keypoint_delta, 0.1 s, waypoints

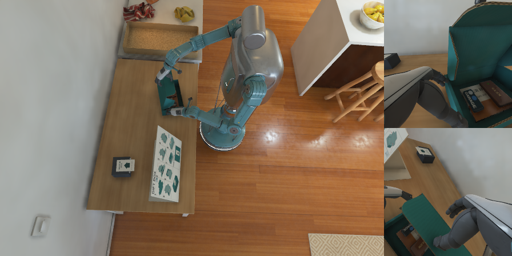R -98 1286 906, 19 98 8, -91 21 -36, 62, tips 15 9 125, 21 85 125, 4 86 125. L -36 1456 794, -13 79 60, 97 -3 26, 94, tips 17 8 124, 21 -101 125, 4 -101 125. Base. Camera 1544, 6 91 41, 100 -6 0

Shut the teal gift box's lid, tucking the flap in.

R565554515501501500492500497t500496500i501502501m500502500 L502507502484502494513499502t493496500i500501501m500500500 B500500500
